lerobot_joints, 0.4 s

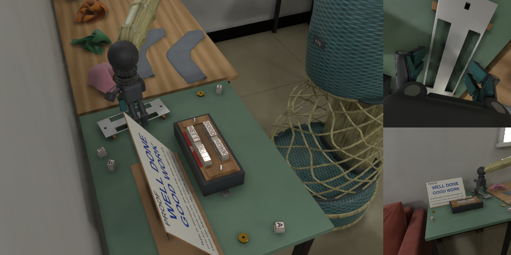R joints 106 20 62 80 110 71 42, 862 -25 22, 0 0 -100, 18 -98 0, 94. Torso joints 486. Camera 973 863 822, -24 -67 -70, -94 35 -2
{"j1.pos": 106.1, "j2.pos": 19.9, "j3.pos": 61.6, "j4.pos": 79.5, "j5.pos": 110.0, "j6.pos": 71.0, "j7.pos": 42.3, "grip.pos": 84, "t1.pos": 486.3}

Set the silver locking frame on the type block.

{"j1.pos": 106.1, "j2.pos": 19.9, "j3.pos": 61.6, "j4.pos": 79.5, "j5.pos": 110.0, "j6.pos": 71.1, "j7.pos": 42.3, "grip.pos": 63, "t1.pos": 486.2}
